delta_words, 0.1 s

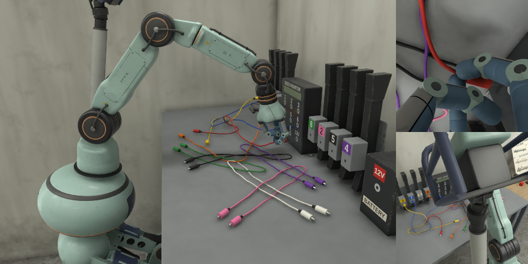R 249 408 997, 22 98 0, 98 -22 5, 14, tips 0 29 103, 7 -2 135, -9 -1 135. Base. Camera 447, -2 33 94, 100 6 0

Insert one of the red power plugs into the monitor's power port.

R away 1 ccw 1 open 1t500500500i483497489m516497489
